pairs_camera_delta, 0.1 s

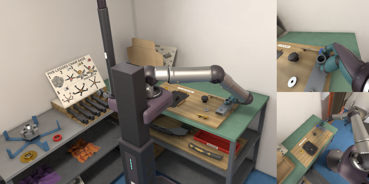R 627 66 1788, -47 42 78, 65 -43 63, 32, tips 16 23 124, 24 70 125, 6 70 125, -9 40 61, -21 39 55. Base. Camera 1853, -9 -87 -49

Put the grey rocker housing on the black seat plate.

position x=+1 y=+0 z=+0 grip=-15 thumb thumb_x=+2 thumb_y=+32 thumb_z=-11 index index_x=-2 index_y=-16 index_z=-4 middle middle_x=-1 middle_y=-16 middle_z=-5 ring ring_x=+0 ring_y=+0 ring_z=-4 little little_x=+0 little_y=+1 little_z=-3 | base forward=+0 left=+0 turn_left=+0.0
